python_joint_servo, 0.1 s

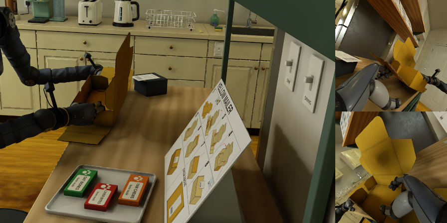R joints 7 36 -27 113 83 -26 31, 477 -45 932, -2 97 -22, 99 4 10, 51, tips 24 16 124, 24 81 125, 9 82 125, -10 41 63, -22 39 57. L joints 5 31 12 85 120 -78 -24, 470 264 922, -13 -95 -28, -87 24 -42, 66, tips 15 -6 124, 21 -87 125, 4 -87 125, -12 -88 122, -28 -90 109. Torso joints 677. Base. Camera 753 -1355 1425, 1 94 -35, 100 1 5
right.servo_j([0.130, 0.620, -0.466, 1.979, 1.446, -0.453, 0.544])
right.gripper.move(0.051)
right.move_thumb(0.024, 0.016, 0.124)
right.move_index(0.024, 0.081, 0.125)
right.move_middle(0.009, 0.082, 0.125)
right.move_ring(-0.010, 0.041, 0.063)
right.move_little(-0.022, 0.039, 0.057)
left.servo_j([0.084, 0.544, 0.210, 1.486, 2.089, -1.358, -0.415])
left.gripper.move(0.066)
left.move_thumb(0.015, -0.006, 0.124)
left.move_index(0.021, -0.087, 0.125)
left.move_middle(0.004, -0.087, 0.125)
left.move_ring(-0.012, -0.088, 0.122)
left.move_little(-0.028, -0.090, 0.109)
torso.move(0.677)
base.move(0.000, 0.000, 0.000)

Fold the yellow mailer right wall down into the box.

right.servo_j([0.140, 0.588, -0.494, 1.953, 1.418, -0.454, 0.553])
right.gripper.move(0.055)
right.move_thumb(0.015, 0.012, 0.124)
right.move_index(0.023, 0.082, 0.125)
right.move_middle(0.007, 0.081, 0.125)
right.move_ring(-0.010, 0.041, 0.064)
right.move_little(-0.021, 0.039, 0.058)
left.servo_j([0.091, 0.545, 0.207, 1.478, 2.088, -1.360, -0.415])
left.move_index(0.021, -0.088, 0.125)
torso.move(0.676)
